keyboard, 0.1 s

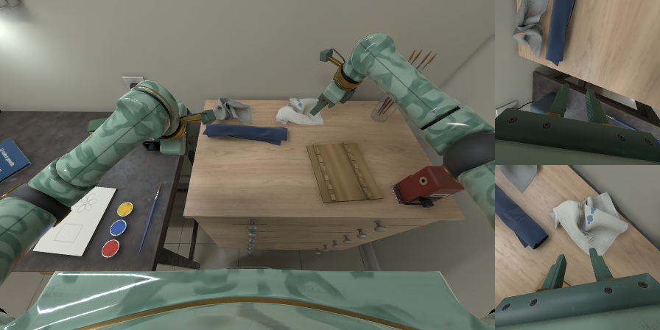R 234 417 489, -22 94 27, 60 -9 80, 42. L -164 403 331, 0 90 43, -1 43 -90, 30. Base. Head 0 58. Camera 1339, 0 85 53, 100 0 0

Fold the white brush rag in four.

R> d3 f1 w3 k1 e4
